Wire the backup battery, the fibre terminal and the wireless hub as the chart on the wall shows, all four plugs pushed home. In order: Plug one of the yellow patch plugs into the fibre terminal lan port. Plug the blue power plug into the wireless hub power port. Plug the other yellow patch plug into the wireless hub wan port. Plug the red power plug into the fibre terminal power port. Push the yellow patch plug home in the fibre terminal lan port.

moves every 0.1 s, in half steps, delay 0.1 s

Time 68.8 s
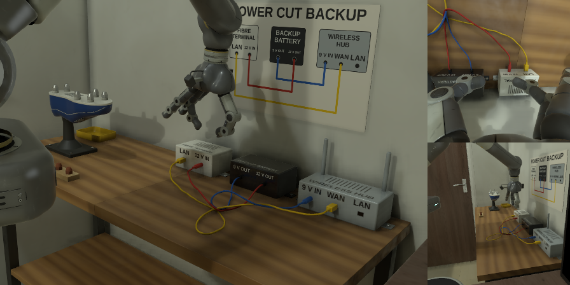C516 R498571537495600506425493565054t500461662i530625657m500538665r470625657e460455457

hold
R501500498
hold
R496500503t500503498m500496495
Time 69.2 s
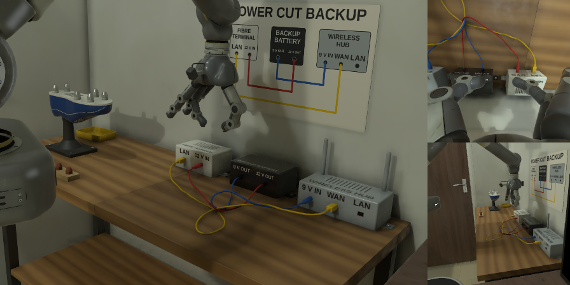C516 R500569533500600501424499565054t500461662i530625657m500538665r470625657e458453457

R483506518501498498500t500513496m500488495
R468514535m500489496
R452530547501500498500t500508498m500491499e477520535
R447546553502500496500t500503499m500494500
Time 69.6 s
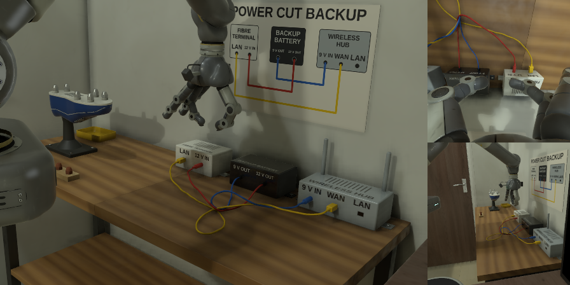C516 R496570537500600501424500565036t500470659i530625657m500529661r470625657e456455459

R445552557t500504500m500499500
R445552557504500497500t500506499i500498502m500497498r500498502
R446552555t500502500i500499500m500498500r500500501
R448550551504498497500t500501499i500499501m500494498r500498501
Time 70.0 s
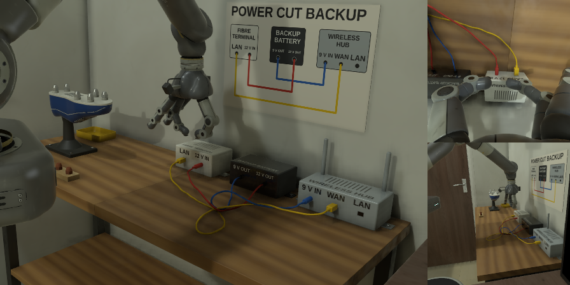C516 R484581550502600502424501565025t500475658i530625657m500524660r470625657e451462469

R461546538t500504497i500496504m500488495r500496504
R476538523t500499500i500504497m500501500r500502498
R492522511503500499500i500503497m500505502
Rt500498502r500504496
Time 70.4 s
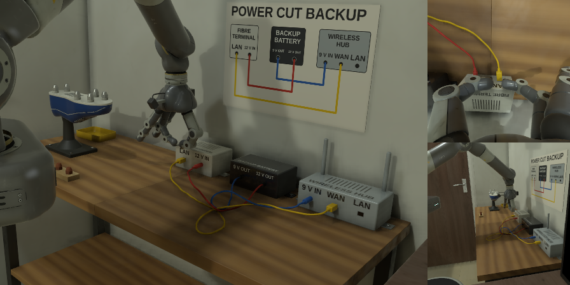C516 R476591559503600503424501564015t500478656i530622660m500516657r470621660e448470476

Ri500502498r500501499
hold
R500502500
R503516504
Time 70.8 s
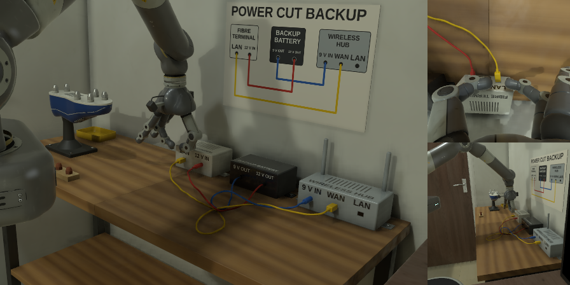C516 R475592559504600503424501565023t500476658i530622659m500522660r470625657e448471477

R507528508
R507532508
R504530505
R502522501
